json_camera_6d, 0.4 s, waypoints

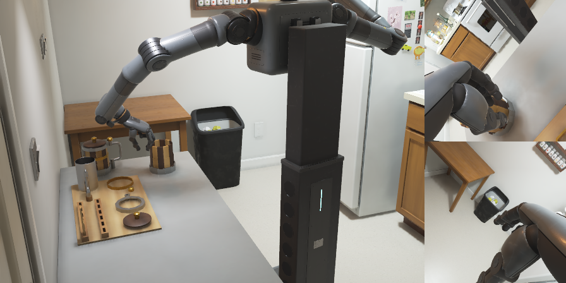R 537 -528 2165, 3 94 34, -49 -28 82, 96, tips 17 -13 122, 29 106 123, 6 107 125, -18 107 121. L -281 22 1831, 6 87 49, -99 10 -8, 21, tips 16 -28 124, 25 -66 125, 6 -66 125, -13 -41 66. Base. Camera 1603, -3 -94 -34
{"right": {"position": [0.537, -0.528, 2.165], "rotation": [-0.871, 0.192, -0.453, -0.491, -0.284, 0.824], "gripper": 0.096, "thumb": [0.017, -0.013, 0.122], "index": [0.029, 0.106, 0.123], "middle": [0.006, 0.107, 0.125], "ring": [-0.018, 0.107, 0.121]}, "left": {"position": [-0.281, 0.022, 1.831], "rotation": [0.116, 0.479, -0.870, -0.992, 0.105, -0.075], "gripper": 0.021, "thumb": [0.016, -0.028, 0.124], "index": [0.025, -0.066, 0.125], "middle": [0.006, -0.066, 0.125], "ring": [-0.013, -0.041, 0.066]}, "base": [0.000, 0.000, 0.000]}

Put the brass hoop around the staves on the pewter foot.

{"right": {"position": [0.537, -0.528, 2.165], "rotation": [-0.871, 0.192, -0.453, -0.491, -0.284, 0.824], "gripper": 0.096, "thumb": [0.017, -0.013, 0.122], "index": [0.029, 0.106, 0.124], "middle": [0.006, 0.107, 0.125], "ring": [-0.018, 0.107, 0.121]}, "left": {"position": [-0.309, 0.028, 1.826], "rotation": [0.585, 0.369, -0.722, -0.811, 0.262, -0.522], "gripper": 0.021, "thumb": [0.017, -0.028, 0.124], "index": [0.025, -0.066, 0.125], "middle": [0.006, -0.065, 0.125], "ring": [-0.013, -0.041, 0.067]}, "base": [0.000, 0.000, 0.000]}
